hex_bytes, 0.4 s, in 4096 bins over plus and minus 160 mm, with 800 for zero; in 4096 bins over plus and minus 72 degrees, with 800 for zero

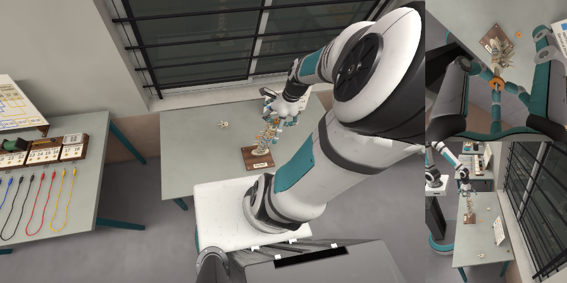R 267 607 425, 0 100 -1, 100 0 5, 29, tips 0 -21 132, 94 -30 143, 14 19 132, -13 19 132, -93 -30 143. Base. Camera 981, 0 88 48, 100 0 0

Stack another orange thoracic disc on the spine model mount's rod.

7FF7FB9F0800800800E88800800800800800800800800800800800800800800800800800800
